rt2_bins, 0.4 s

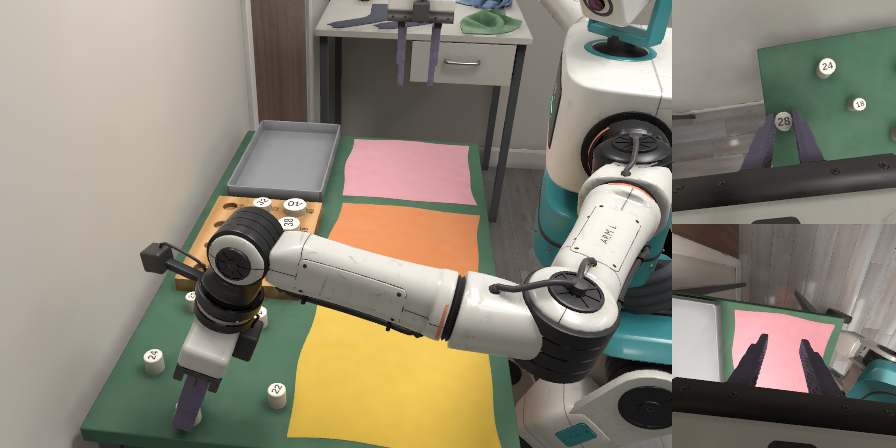R 414 -236 998, -1 9 -100, -98 -18 0, 50. L 515 582 872, 34 6 -94, 18 -98 0, 27. Base. Camera 200 1015 1468, 25 -80 -55, -95 -30 0

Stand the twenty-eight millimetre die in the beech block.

0 128 128 128 128 128 128 155 128 127 137 128 128 128 212 128 128 128
